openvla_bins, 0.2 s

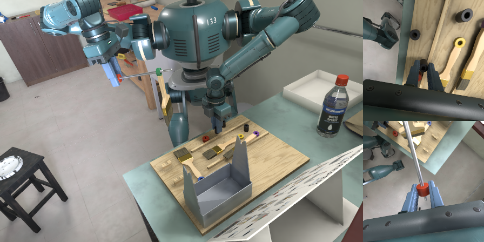R -186 -120 721, 25 79 55, -17 60 -78, 23. L 136 25 950, 11 78 62, 54 47 -70, 18. Base. Camera 1433, -13 -79 -61

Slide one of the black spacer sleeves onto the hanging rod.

128 128 128 128 128 128 0 121 114 110 139 108 132 0 128 128 128
